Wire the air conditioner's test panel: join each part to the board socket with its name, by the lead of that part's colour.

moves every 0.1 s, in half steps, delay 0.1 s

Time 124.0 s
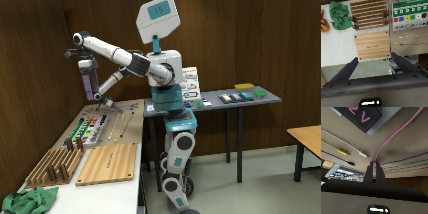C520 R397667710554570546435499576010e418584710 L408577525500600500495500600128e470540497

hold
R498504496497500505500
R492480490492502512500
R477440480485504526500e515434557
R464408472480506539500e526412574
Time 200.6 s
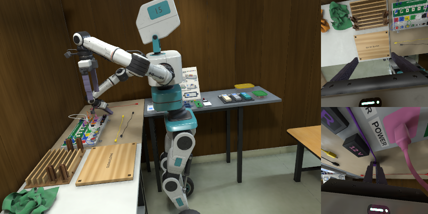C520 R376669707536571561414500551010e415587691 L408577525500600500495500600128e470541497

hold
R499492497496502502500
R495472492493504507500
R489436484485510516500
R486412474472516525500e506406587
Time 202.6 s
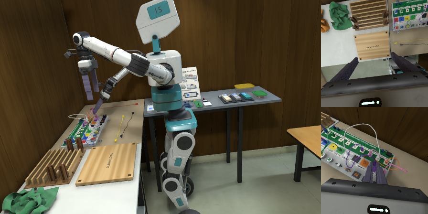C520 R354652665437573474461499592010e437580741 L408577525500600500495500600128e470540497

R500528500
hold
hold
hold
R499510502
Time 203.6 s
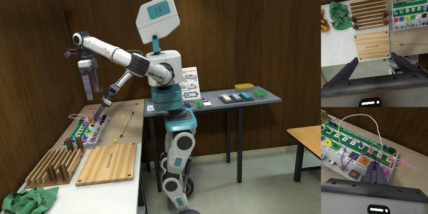C520 R354661665436572473461500592010e437584740 L408577525500600500495500600128e470540497

R504526505502502497500e493502493
R506534506502502494500
R507542507504502491500
R509544508505502489500
R510544511
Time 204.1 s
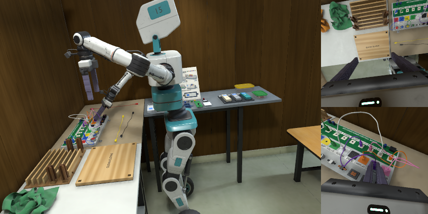C520 R354662664435571474462500592010e437585739 L408577525500600500495500600128e470541497

hold
hold
hold
R504524505502502494500
R502508501501500498516
R500504500501500498500
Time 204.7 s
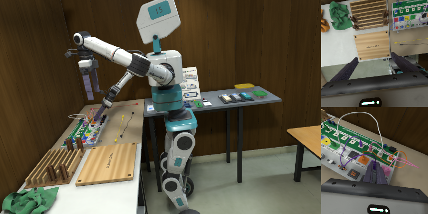C520 R354662664435571473462500593010e437585739 L408577525500600500495500600128e470541497

R500502500501500498500
hold
hold
hold
R501498503
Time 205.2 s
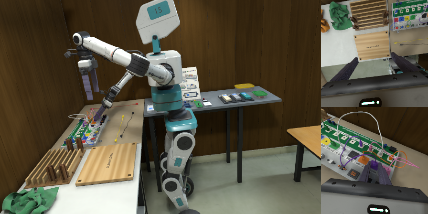C520 R354663664435571474462499592026e437585739 L408577525500600500495500600128e470541497

R510484507
R526464512503498499500
R541434522507494500500
R551412535513488499500
R547406549520480499500e553432546
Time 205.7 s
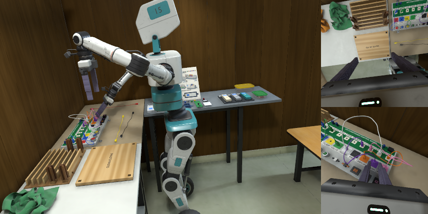C520 R359655667435572474460497592026e441580744 L407577525500600500495500600128e470541497

R534412558528474497500
R509432563537470495500
R484454566544464495500
R457478570549460494500
R442498572552456493500
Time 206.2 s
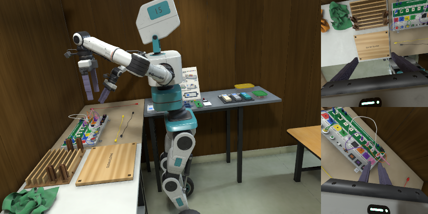C520 R365634683443580481439474574026e452566752 L408577525500600500495500600128e470541497

R437508576554450497500
R439512580557446501500
R442516582558442502500e476490482
R446520584559440505500e479494484
R450522585558436506500e489496491
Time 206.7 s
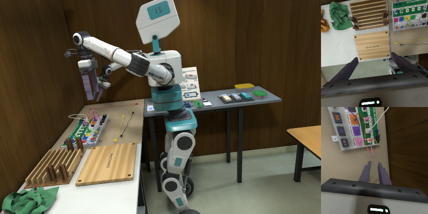C520 R349636704450587499415451518026e443562746 L408577525500600500495500600128e470540497

R456524586558434506500
R458524587558434506500
R463530588558434506500
R461534587555432507500
R461540582556434505500
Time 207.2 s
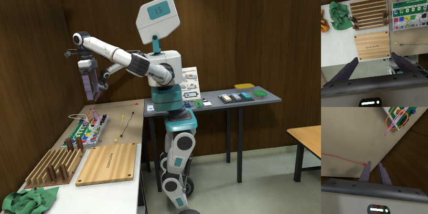C520 R337643727442581511430458442026e442564745 L408577525500600500495500600128e470541497

R460546577555438507500
R461554568551442506500
R468558553540456504500
R474554533527470503500
R483540515515484503500e486534484
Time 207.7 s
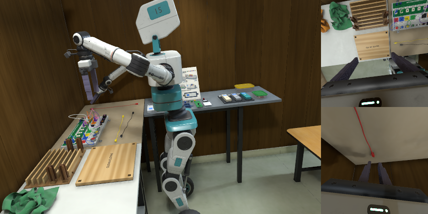C520 R326656747432572513475493403026e438571742 L408577525500600500495500600128e470541497

R492522505506494502500e499526494
hold
hold
hold
R493518500
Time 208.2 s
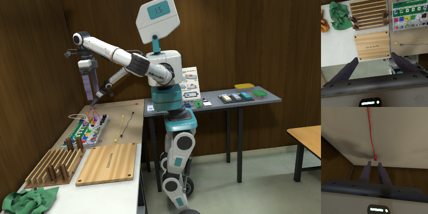C520 R324662749430571512482500402026e437577740 L408577525500600500495500600128e470541497

R487534501
R490540501
R496534500500500500480
R500520500
R500500500
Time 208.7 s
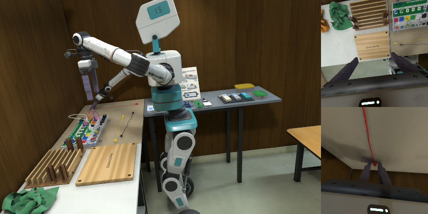C520 R323668749431571512482500402026e434582737 L408577525500600500495500600128e470540497

R501504498500500500510
R500502500500500500515
hold
hold
hold
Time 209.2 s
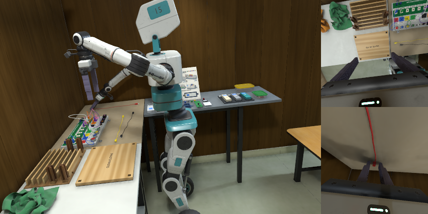C520 R323669749430571512482500402035e433582736 L408577525500600500495500600128e470541497

R500500500500500500481
hold
hold
hold
R500500500500500500517
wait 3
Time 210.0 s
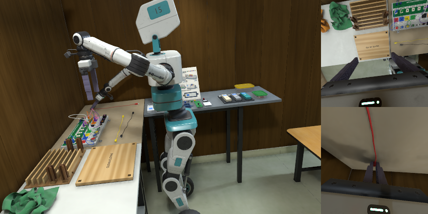C520 R323669749430571512482500402010e433582736 L408577525500600500495500600128e470540497

hold
hold
hold
R500492500
R500480500
R504470500
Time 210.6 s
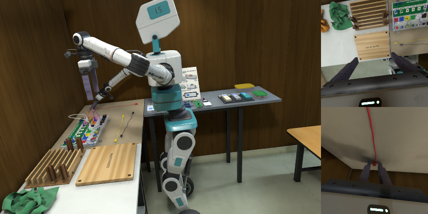C520 R323667749430571512482500402028e434581737 L408577525500600500495500600128e470540497

R510464499
R510474499
R506488499
hold
hold
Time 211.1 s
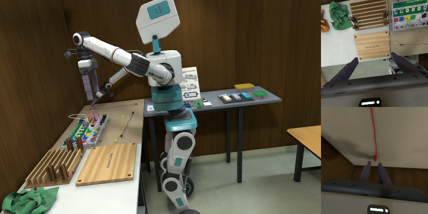C520 R324662749430571513482500402028e437577740 L408577525500600500495500600128e470540497

hold
R490518501
R483534501
R487540501
R496534502502500501479
R500520500
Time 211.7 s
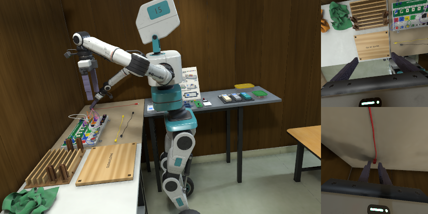C520 R322668749431571512482500402028e433583736 L407577525500600500495500600128e470540497

R500508500
hold
hold
hold
hold
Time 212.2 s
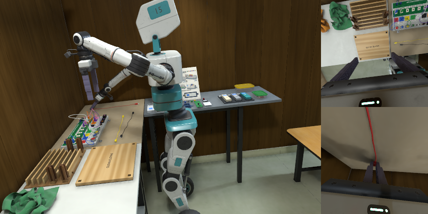C520 R322669749430570512483500402010e433583736 L408577525500600500495500600128e470541497

hold
R504490498497502498500
R512470489492506495500
R527442462480510490500e521442530
R548428433471516486500e532436539
R564430415465518484500e544444543 Le500500500
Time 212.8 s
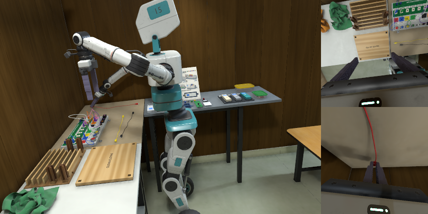C520 R326661743434575509477491403010e436577739 L407577525500600500495500600128e470541497

R571438405463518483500
R574446400461518482500
R574450396461518482500
R575454394460518481500
R578458391460518481500e528480516
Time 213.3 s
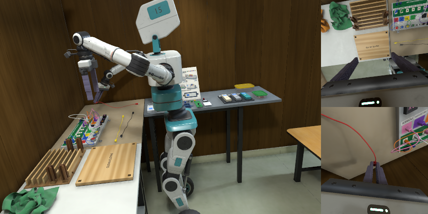C520 R347644714447584490455463419010e449565750 L408577525500600500495500600128e470541497

R574462388460520481500
R569464385461522480500
R560468381461522480500
R552474379463524481500
R542480375464528482500e473488483
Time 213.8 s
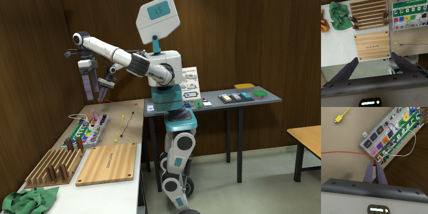C520 R364635683458585470433448447010e450563751 L408577525500600500495500600128e470541497

R533482371465530480500e459484471
R522488369465532480500
R516494368467532481500
R505498367468534479500
R495504368471536479500e430498428
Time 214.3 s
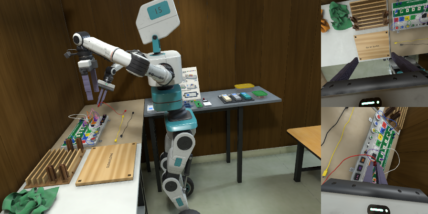C520 R370632651461582457415451482010e439561743 L408577525500600500495500600128e470541497

R486510367473536480500
R479514367473538480500
R475518369473538480500
R471524372473538480500e447532397
R470532373473538480500
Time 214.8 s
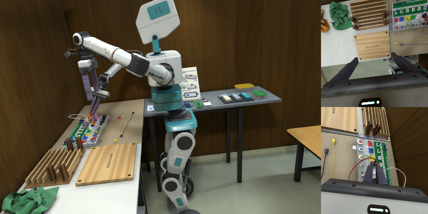C520 R365636615462578450408470524010e421565719 L408577525500600500495500600128e470541497

R471540379474536481500
R473554390474534481500
R475564403475532484500
R482568431480526490500
R489564462487518494500
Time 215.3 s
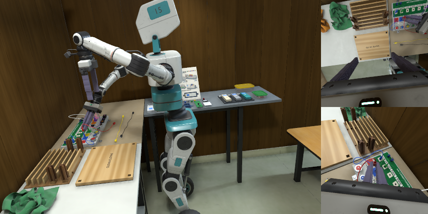C520 R359651583459572445418497557010e414584688 L407577525500600500495500600128e470541497

R491546487492510497500e506530480
R496526500e505516496
Re501506498
R498506503500500500500
hold
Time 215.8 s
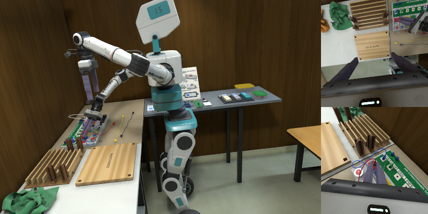C520 R358658581457571444421500561010e415588686 L408577525500600500495500600128e470541497

hold
hold
R500506493
R498512484
R499516487
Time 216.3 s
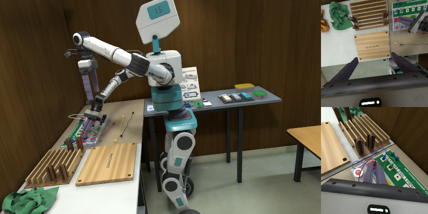C520 R358659580457571444421500561010e415589685 L408577525500600500495500600128e470541497

R499516497
R502516501
R502522504501502498500
R501530506505502496500
R500536507
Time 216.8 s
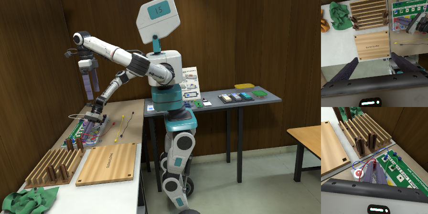C520 R358661579457570443421500561010e415591683 L408577525500600500495500600128e470540497

R501544510508502495500
R501548513509502494500
R501546513
hold
hold
R504556517512502493500
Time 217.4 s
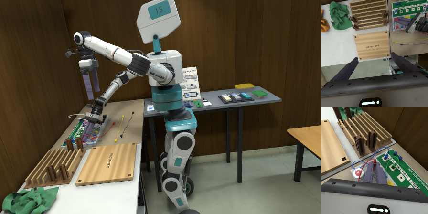C520 R358662579457570443421500561010e416592682 L408576525500600500495500600128e470541497

R504566519513504491500
R504568519
hold
hold
R502536511508502495500e500500493
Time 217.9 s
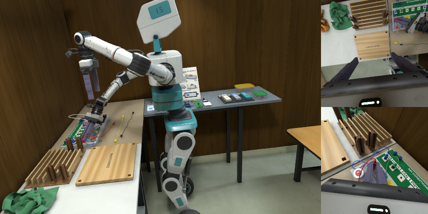C520 R358662579456570443421500561010e416592682 L409576525500600500495500600128e470541497

R501510503501500498516
R500504500501500498500
hold
hold
R502504501
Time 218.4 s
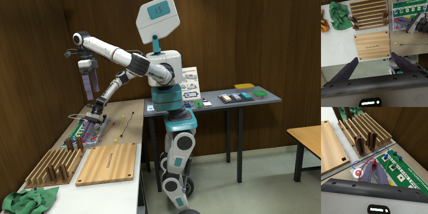C520 R358663579456570443421500561026e415592683 L408577525500600500495500600128e470541497

hold
R501496503
R505484510
R515466521503500499500
R529440540507500497500
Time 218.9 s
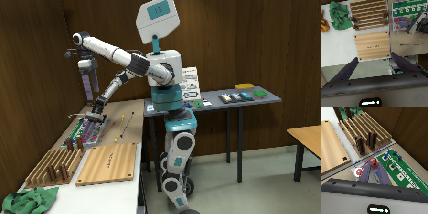C520 R359660581457571444421500561026e415591684 L408577525500600500495500600128e470540497

R542420553510498495500
R551414561515498491500e494420558
R557416567523498486500
R560426570535496479500
R560440570543496473500
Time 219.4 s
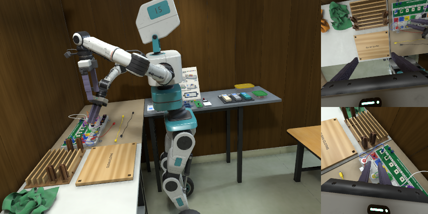C520 R373637599465584458420496560026e414569699 L408577525500600500495500600128e470540497

R558460568554494468500
R555480569559490467500
R547500571561484468500
R538516577563480469500
R531530582562476471500e500498426
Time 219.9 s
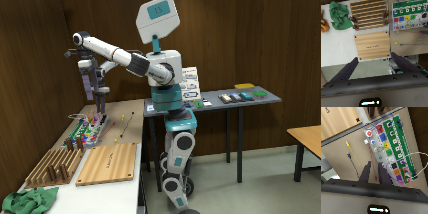C520 R385633616490599500413491549026e413558689 L408577525500600500495500600128e470540497

R523540582560472474500
R519550581558470476500
R517560580556470476500
R514568578551472480500
R511574571544474483500
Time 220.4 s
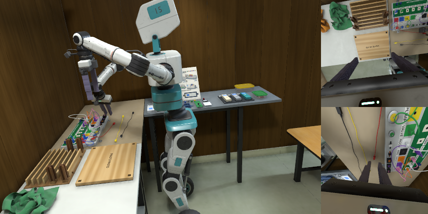C520 R391646638505585552402494519026e413564671 L408577525500600500495500600128e470540497

R508570555534482488500e510554459
R505560537522490492500
R503540518512494496500
R500522507
R499508502
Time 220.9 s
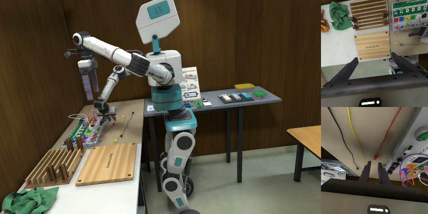C520 R392661649505570571400501506026e416578662 L408577525500600500495500600128e470540497

R500504500
hold
hold
hold
R500516504
R501532510
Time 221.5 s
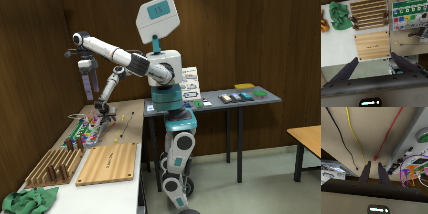C520 R392662649504571571400500506026e416579662 L408577525500600500495500600128e470540497

R501538510
R500534504499500502480
R501522498
hold
hold
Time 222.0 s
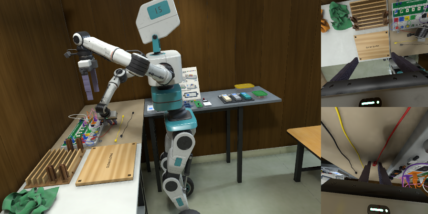C520 R393669651505570571400500506016e417584662 L408577525500600500495500600128e470540497

hold
hold
hold
hold
R496488495494502501500
R491464487491506503500
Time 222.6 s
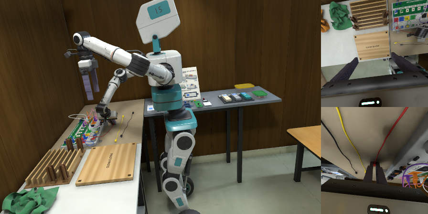C520 R392668650504571570400499507010e417583662 L408577525500600500495500600128e470540497

R486426474480514509500e484432532
R483400460469522511500
R479390448460530514500
R472396439453536517500
R458412435447540523500
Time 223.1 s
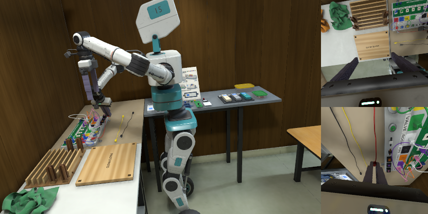C520 R388646640507588548404493526010e413567672 L408577525500600500495500600128e470540497

R446432432446540529500e501452560
R431456429448540536500
R420474429450540541500
R410490433450540544500
R405504434452538545500
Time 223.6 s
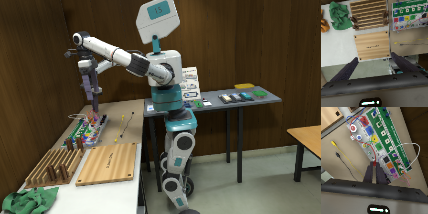C520 R367632620481598498428488568010e413557689 L408577525500600500495500600128e470541497

R404522435454538546500
R406540439456536546500e496538500
R419564445461532542500
R434584455466528535500
R459590471475518524500
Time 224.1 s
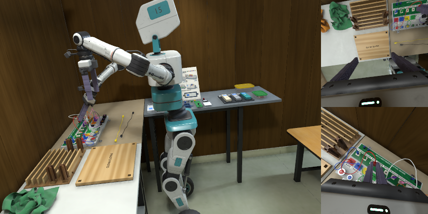C520 R346642606445580477455495589010e412566688 L408577525500600500495500600128e470541497

R481580485486510515500
R494556494495504508500
R501532498
hold
hold
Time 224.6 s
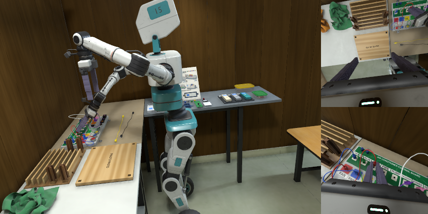C520 R342657603436572473462500592010e413581685 L408577525500600500495500600128e470541497

R499502502
hold
hold
hold
R500508500
R500514500
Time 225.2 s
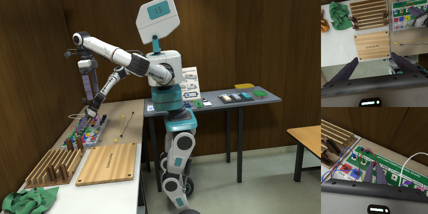C520 R342657603436572473462500592010e413581685 L408577525500600500495500600128e470541497

R502516501e500502496
R502514501
R500514500
R502518501501500498500
R502524504
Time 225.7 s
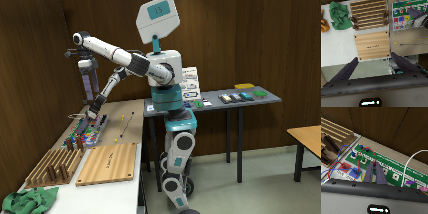C520 R342660603435572473462500592010e413583684 L408577525500600500495500600128e470540497

R502530504503502495500
R503536507
R505538508503502492500
R505540508
hold
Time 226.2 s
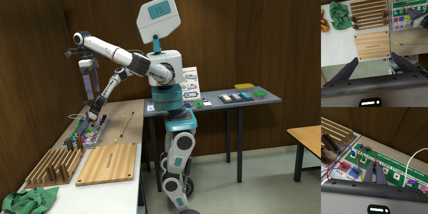C520 R342662603435571473462500593010e414584683 L408576525500600500495500600128e470540497

hold
R502522504503500495500
R502506501501500498516
R500502500
hold
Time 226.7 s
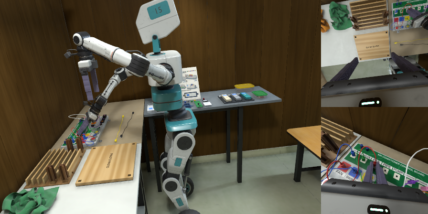C520 R342662603435571473462500593010e414585684 L407577525500600500495500600128e470541497

R500502500
R501500498500500500500
hold
R502498501
R510484507
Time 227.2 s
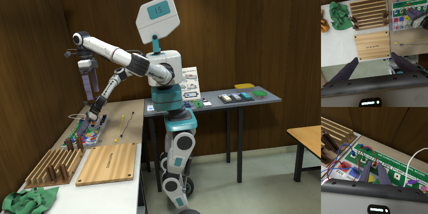C520 R342662603435571474462500593026e414585684 L408577525500600500495500600128e470540497

R524464511501500498500e495468523
R545440519506498494500e493444533
R563424528511494490500e495428542
R575416539516492486500
R581418545524490482500
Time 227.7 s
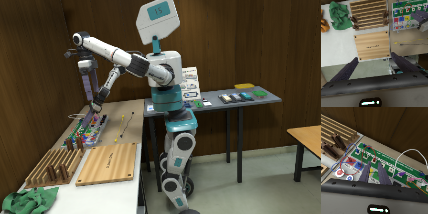C520 R355645609440577476459496591026e413570694 L408577525500600500495500600128e469541497

R583430549533486474500
R584448554542482465500
R578468560548480459500e506442487
R573484564551476457500e502456471
R569498571551472457500
